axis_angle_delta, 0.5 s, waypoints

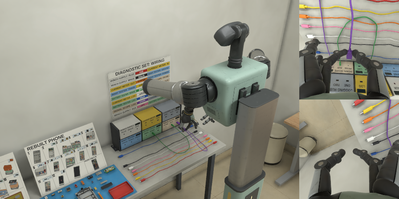R 369 -279 123, 16 -6 -98, 38 92 1, 18, tips 0 -19 145, 23 101 130, 0 17 146, -23 100 131. L 404 -19 139, 18 -2 -98, 2 100 -2, 9, tips 0 16 145, 23 -78 145, 0 -11 146, -23 -78 145. Base. Camera -779 1056 1299, 72 -48 -50, -57 -82 -3

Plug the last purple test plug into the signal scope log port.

right position: -1.4 -1.4 0.0; rotation: -0.10 0.02 -1.00 2.2; gripper: 1.9; thumb: 0.0 0.0 0.0; index: 0.0 0.1 -0.1; middle: 0.0 0.0 0.0; ring: 0.0 0.3 -0.3
left position: 13.2 -10.3 2.1; rotation: -0.86 -0.27 -0.43 3.6; gripper: 0.0; thumb: 0.0 -2.2 -1.0; index: 0.0 0.0 0.0; middle: 0.0 3.7 -2.4; ring: 0.0 -0.1 0.0
base: 0.0 0.0 0.0
